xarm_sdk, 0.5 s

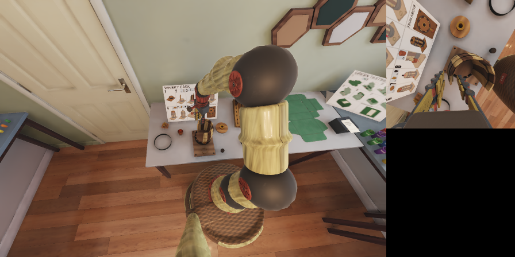R 498 0 212, 1 1 -100, -96 -28 -1, 34. Base. Camera 41 174 945, 48 -13 -87, -26 -97 0
arm.set_servo_cartesian([497.9, 0.3, 212.0, -179.3, 0.2, -73.7])
arm.set_gripper_position(219)
base.move(0.0, 0.0, 0.0)

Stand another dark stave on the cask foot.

arm.set_servo_cartesian([508.1, -21.0, 247.6, -180.1, 0.2, -80.5])
